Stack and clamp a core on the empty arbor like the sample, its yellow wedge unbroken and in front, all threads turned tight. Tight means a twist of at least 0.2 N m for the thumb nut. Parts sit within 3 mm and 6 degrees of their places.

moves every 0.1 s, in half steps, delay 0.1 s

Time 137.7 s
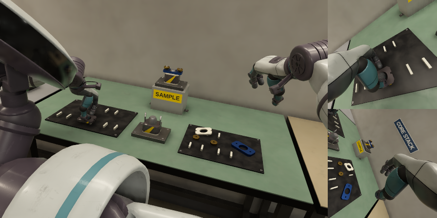C526 R586563442532582548458467584068t521514653i534602655m509602655e604564290 L429631494496599490489490401008t524462633i526422635m508445590e316565444

L500492503m500500502
L500482500m500500501
L500470497502502499500
L498464491503504498500
L498460484508510497500e479488483
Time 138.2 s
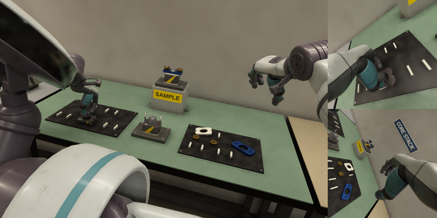C526 R586563442532582548458467584068t521514653i534602655m509602655e604564290 L429627494497600491489490401007t524461633i526422635m508445593e316564444

L496460475512518496500e469486474
L496464472512520496500e466496473
L497474474509516495500e471500477
L499482486506510495500
L499492493
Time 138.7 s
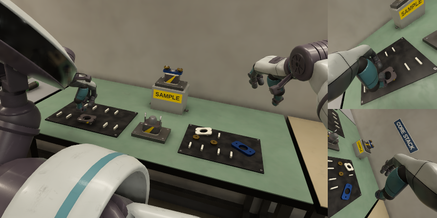C526 R586563442532582548457467584068t521514653i534602655m509602655e604564290 L429617488499600500476500403007t524461633i526422635m508445593e309562438

hold
hold
hold
Lt500501501i500499503m500500501
Lt501509510i498488513m499499514
Lt500526519i500469520m498488538
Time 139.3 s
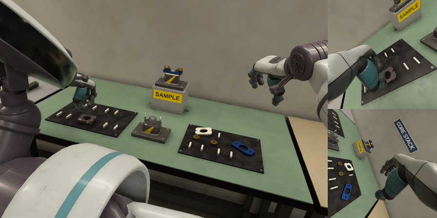C526 R586563442532582548458467584068t521514653i534602655m509602655e604564290 L429616488501600501474501403008t524461634i526421636m509446593e308562437

Lt498543518i501457515m497453556
Lt500541509i505464505m498429545
Lt498526500i505483499m499438522
Lt498511497i503493498
Lm500489499
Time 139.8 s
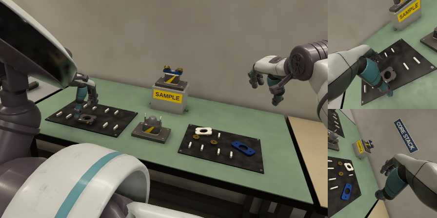C526 R586563442532582548457467584068t521514653i534602655m509602655e604564290 L429617488501600501474501403112t524509653i529373654m505381655e308562437

hold
hold
Lt500501500
hold
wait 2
Lt500497501i500502500m500503500
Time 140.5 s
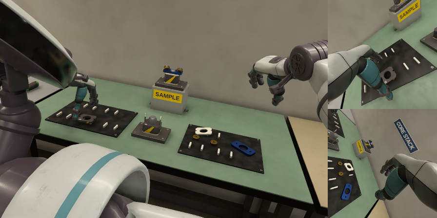C526 R586563442532582548457467584068t521514653i534602655m509602655e604564290 L429616488501600501474501403119t521514652i530373654m505370654e308562437

L501502502500498500500t500494501i500505500m500507500
L501506502501496502500t500491501i500508500m500510500
L500508500501496502500t500489500i500505498m500511500
L500508500500496500500t500489500i500503498m500511500
L500506500500496500500t500489500i500504499m500511500
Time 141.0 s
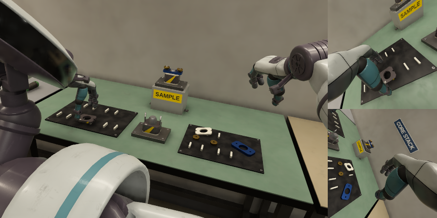C526 R586563442532582548458467584068t521514653i534602655m509602655e604564290 L429618488500600502476502403099t521502653i530384655m505382654e309562438

L500506500500496500500t500490500i500506500m500511500
L502508499500496500500t500489500i500510500m500511500
L503508500500496500500t500495500i500510500m500505500
L501508502500494500500t500496500i500504500m500504500
L500508500t500497500i500504500
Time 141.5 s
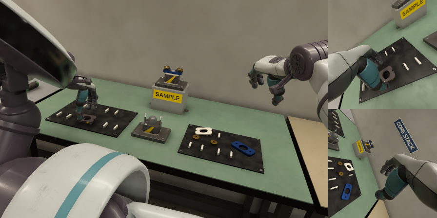C526 R586563442532582548458467584068t521514653i534602655m509602655e604564290 L429619488500600501480501402073t521489653i529395655m506396654e310563439

L500508500500496500500t500495500m500502500
L502510499500496500500t500499500i500501500
L502514499500496500500t500498500i500501500m500501500
L500520500t500501500
L500524500
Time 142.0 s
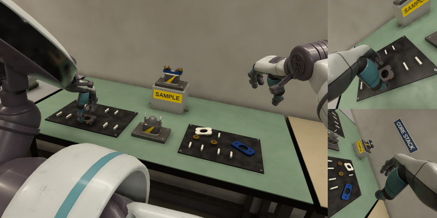C526 R586563442532582548458467584068t521514653i534602655m509602655e604564290 L429622488500600501484501401067t521485653i529397655m506398654e311564440

L500524500
L500518500
hold
L500502500
hold
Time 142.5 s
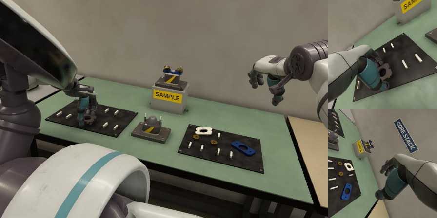C526 R586563442532582548458467584068t521514653i534602655m509602655e604564290 L429627488500600501484501401067t521486653i529398655m506399654e311566440

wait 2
Lt500496500i500503500m500503500
Lt500493500i500507500m500505500
Lt500495500i500510500m500505500
Lt500496500i500505500m500505500
Lt500496500i500501500m500505500
Lm500504500
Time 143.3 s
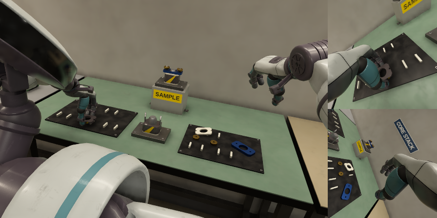C526 R586563442532582548457467584068t521514653i534602655m509602655e604564290 L429627488500600501484501401055t522480653i529406655m506405654e311566440

Lt500492499i500508499m500502499
Lt501481497i500515497m500506498
Lt502474495i500518497m500508498
Lt502477496i500515497
Li500516497m500508498
Lt501480497i500514498
Lt501482497i500513498m501506499
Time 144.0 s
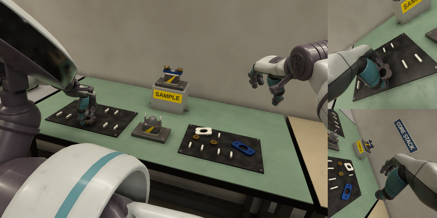C526 R586563442532582548457467584068t521514653i534602655m509602655e604564290 L429627488500600501484501401051t522478653i530408654m505407654e311566440

L500500500t501483497i500512498
Lt501485498i500511498m500505499
Lt501486498i500510498
Lt501487498i500509498
Lt501488498m500504499
Li500508499
hold
Lt501486498i499509499
L500494500m500505499
L503484500
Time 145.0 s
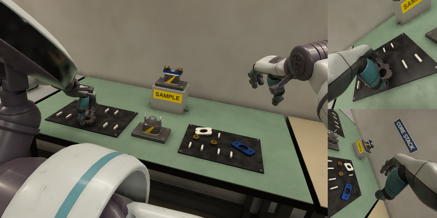C526 R586563442532582548458467584068t521514653i534602655m509602655e604564290 L429627488500600501484501401051t521479653i530408655m506407654e311566440

L512470498e511480507
L525460496
L545452492
L565452489500502503500
L580454488500504503500e576464544
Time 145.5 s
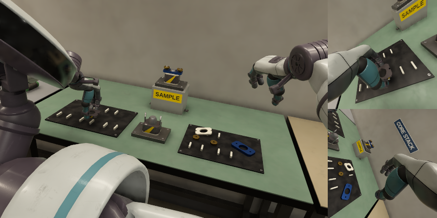C526 R586563442532582548458467584068t521514653i534602655m509602655e604564290 L436618487500600501484501401051t521479653i529408655m505407654e315562443

L590456488t501487498m501504499e582464545
L594456484500504500500e588466543
L594458484500504500500e589468539
L596460485500504500500e593462534
L596466485500504500500e593470531
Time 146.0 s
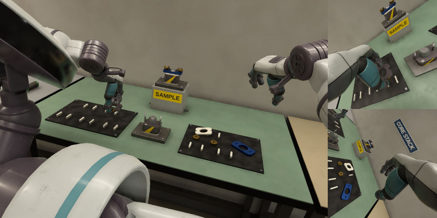C526 R586563442532582548458467584068t521514653i534602655m509602655e604564290 L460607483499600501480501402051t522479653i529408655m506407654e337553454

L597470484500504500500e598474527
L599480483500504500500e598480524
L599488483500504500500e597482520
L596498483499504498500e592490516
L583506485e581498512
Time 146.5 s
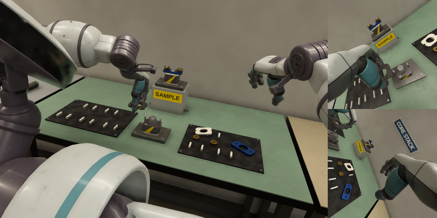C526 R586563442532582548458467584068t521514653i534602655m509602655e604564290 L486601479498600500477500403051t522479653i529408655m506407654e362546461

L565510489500502500500e566502509
L543512494502502499500e545504505
L525512496
L509510498
L502504499
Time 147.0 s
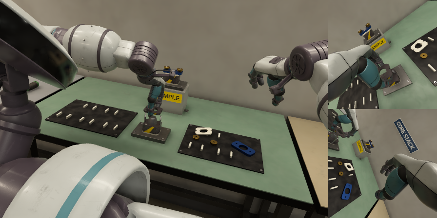C526 R586563442532582548458467584068t521514653i534602655m509602655e604564290 L499604477499600500476500403051t522479653i529408655m506407654e378546464

hold
hold
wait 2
L500504500
L500510500
L499514498499500498500
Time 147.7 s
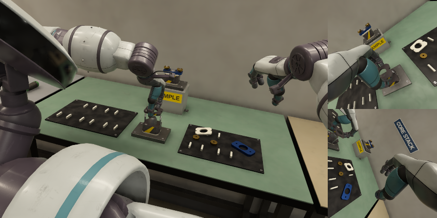C526 R586563442532582548457467584068t521514653i534602655m509602655e604564290 L499605477499600501476500403051t522479653i529408655m506407654e378547464

L499516498
L500514500
L500508500
L500502500
L500500500
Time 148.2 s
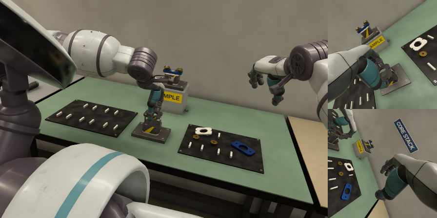C526 R586563442532582548458467584068t521514653i534602655m509602655e604564290 L499609477500600500475500403051t522479653i529408655m506407654e377549464

hold
hold
L500506500
L500514500
L499520498
L499520498
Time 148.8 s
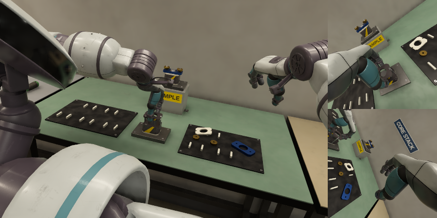C526 R586563442532582548458467584068t521514653i534602655m509602655e604564290 L499611477500600500476500403051t522479653i529408655m506407654e377550465

L500518500e503502500
L500514500
L500514500
L499516498
L500514500
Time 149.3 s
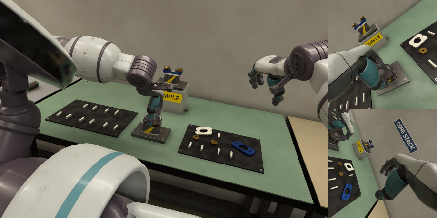C526 R586563442532582548458467584068t521514653i534602655m509602655e604564290 L499616477500600500475500403051t522479653i529408655m506407654e378552465

L500510500
hold
Lt502487499i500509499m499504500
hold
hold
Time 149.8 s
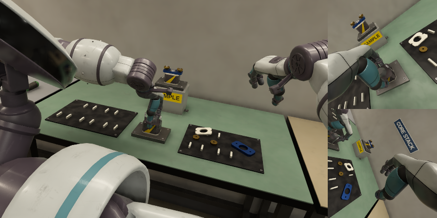C526 R586563442532582548457467584068t521514653i534602655m509602655e604564290 L499617477500600500476500403051t522479653i529408655m506407655e378554465

Lt501488499i500509499m500504499
Lt501490499i500508499m500503499
R502500499 Lt501491499i500507499
R503500498 Lt501492499i500506499
R503500498500502500500 Lm500502499
R503500498 Lt500492499
R505500496
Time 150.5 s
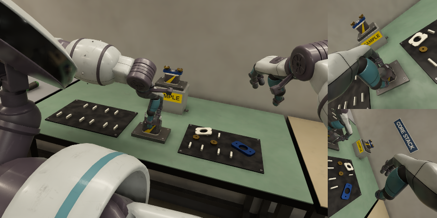C526 R587563442532582548458467585068t521514653i534602655m509602655e604564290 L499617477500600500475500403052t522479653i529408655m505407655e378554465

R506502495498502501500 Lt500491499
R509502495 Lt500490499i500507499
R509502495501502502500 Lm500503500
R509502493501504502500
R509502493498504501500e497496492
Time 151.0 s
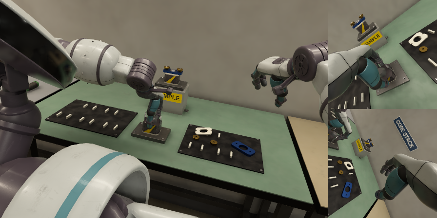C526 R589563441532582547459467585068t521514653i534602655m509602655e604565289 L499617477500600500476500403052t522479653i529408655m505407654e378554465

R509502493498504501500e497494490
R511500491
R513504490498504501500 Lt500491499i500506499
R514504492500504503500 Lt500492499
R512504493500504503500
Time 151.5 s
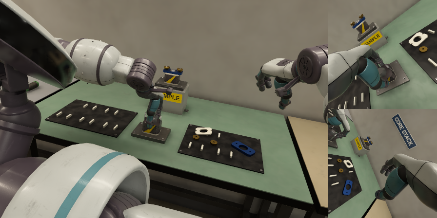C526 R592564438532583545463467587068t521514653i534602655m509602655e603565286 L499617477500600500475500403052t522479653i530408655m505407655e378554465

R514504492500504503500
R514504489500506503500
R514506489500506503500
R515506490500504503500
R515506490500504503500
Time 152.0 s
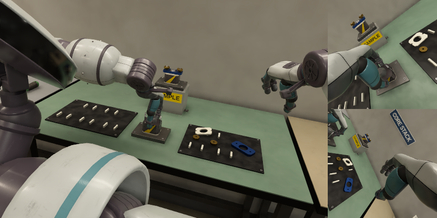C526 R595565436532584544468466588068t521514653i534602655m509602655e603568284 L499617477500600500475500403052t522479653i530408655m505407655e378554465

R515506490500506503500
R513508490498506504500
R513508490498504504500
R514508492500504503500
R514508492501506504500
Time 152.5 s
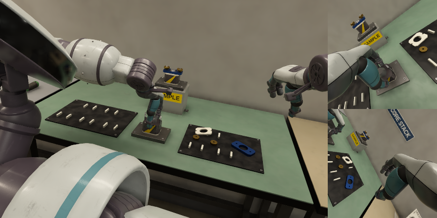C526 R599567433531585542472466590068t521514653i534602655m509602655e602570282 L499617477500600500476500403052t522479653i530408655m505407655e378554465

R514510492499506506500
R512512493499504506500
R511512494499504506500
R511512494499504506500
R509512495499504506500e498508494
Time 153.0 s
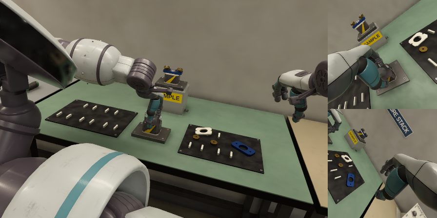C526 R602570431529587540478465591068t521514653i534602655m509602655e602572280 L499617477500600500476500403052t522479653i530408655m505407655e378554465

R508512497499504506500e499508496
R506512498499504506500e499508496
R504512499499504506500e500506497
R504514502499504506500e500504497
R501514504499502506500e500502497
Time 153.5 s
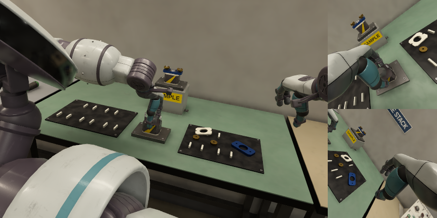C526 R604574430526589539483465592068t521514653i534602655m509602655e602574279 L499617477500600500476500403052t522479653i530408655m505407655e378554465

R499514506499502506500
R499514506499502506500e500500500
R498514507499502506500e500500500
R495514509499502506500e501496502
R493512511499500506500e502492503
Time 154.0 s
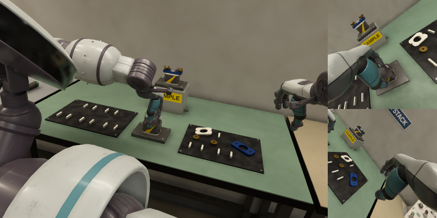C526 R604577432522590538487464592068t521514653i534602655m509602655e602574280 L499617477500600500476500403052t522479653i530408655m505407655e378554465

R492510512499500506500e502492506
R490510513499500506500e502492506
R488510514499500506500e502490509
R488510517e502486509
R488510517500500503500
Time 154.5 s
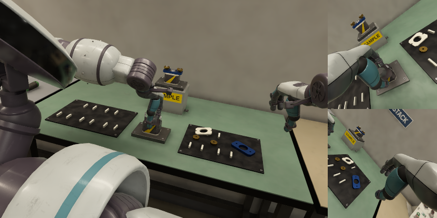C526 R601580435517591537489464593068t521514653i534602655m509602655e602572282 L499617477500600500476500403052t522479653i530408655m505407655e378553465

R485508517499500506500
R484506518
R483504521500498503500
R481504521500498503500
R481502521497498502500
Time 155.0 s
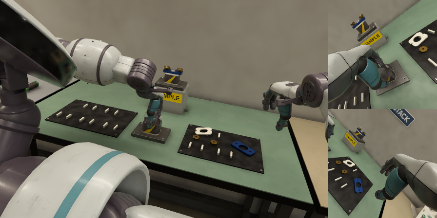C526 R597582440514592537490465593068t521514653i534602655m509602655e603568285 L499617477500600500476500403052t522479653i530408655m505407655e378553465

R481502521498498501500 Lt499491499m501503499
R479500522498498501500
R479500522498498501500
R479498522498498501500
R478498520498498501500
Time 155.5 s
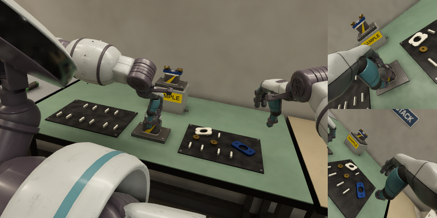C526 R592583445512593535489466593068t521514653i534602655m509602655e604563291 L499617477500600500476500403052t521479653i530408655m506407655e378553465

R476498519498498501500
R478498520498496501500 Lt501490499
R479498519497498500500
R479496519499498498500
R478494517499498498500
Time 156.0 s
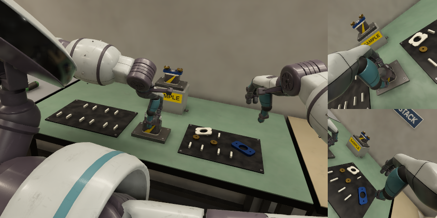C526 R586582451510594533487468594068t521514653i534602655m509602655e604557297 L499617477500600500476500403052t521479653i530408655m506407655e378553465

R480494516499498498500
R480492516498498497500
R481494515
R481492515498498497500
R484494512
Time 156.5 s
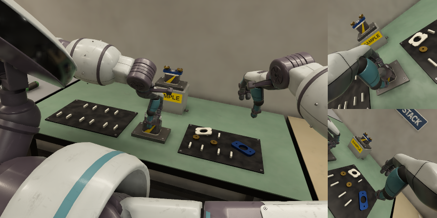C526 R580581455512594532485470594068t521514653i534602655m509602655e604552302 L499617477500600500476500403052t521479653i530408655m506407655e378553465

R484492512498500497500
R486492511498500497500
R486492511
R487492510498500497500
R489492509
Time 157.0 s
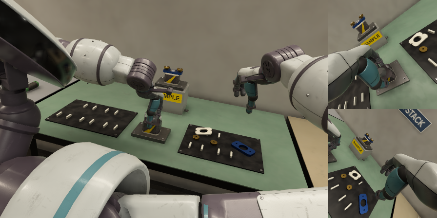C526 R577579458514594530484472595068t521514653i534602655m509602655e603548307 L499617477500600500476500403052t521479653i530408655m506407655e378553465

R489492509498500497500
R491492507
R491492507499500496500 Lt502490499
R492492506499500496500
R492492503
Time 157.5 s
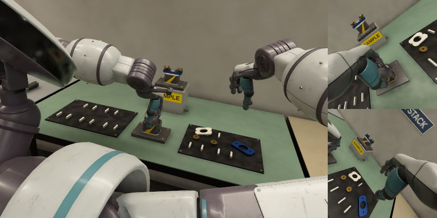C526 R574577460517595528483475595068t521514653i534602655m509602655e602544311 L499617477500600500476500403052t521479653i530408655m506407655e378553465

R494492505499500498500
R494494505498500497500 Li500507499
R495494504
R497494502500500497500 L500500500
R497496502500500497500
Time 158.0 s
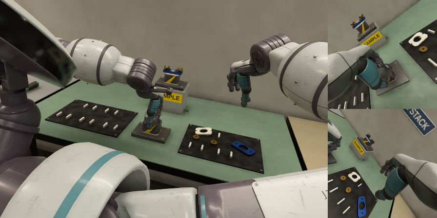C526 R572575461519594527482477596068t521514653i534602655m509602655e601541313 L499617477500600500476500403052t522479653i530408655m506407655e378553465

R497496502
R497496502499502498500
hold
R498498501499500498500
hold
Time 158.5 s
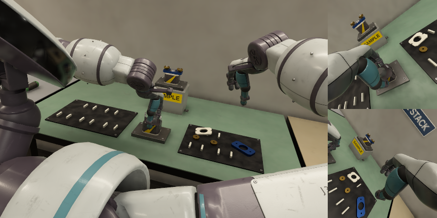C526 R572574462521594526483477596068t521514653i534602655m509602655e601540314 L499617477500600500476500403052t522479653i530408655m506407655e378553465

R498498501
hold
R500498500
hold
hold
hold
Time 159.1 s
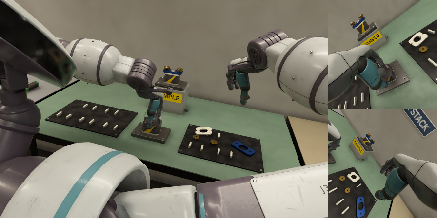C526 R572574462521594526482477596068t521514653i534602655m509602655e601539314 L499617477500600500476500403052t522479653i530408655m506407655e378553465

hold
hold
R503500498
R508500497
R508500497
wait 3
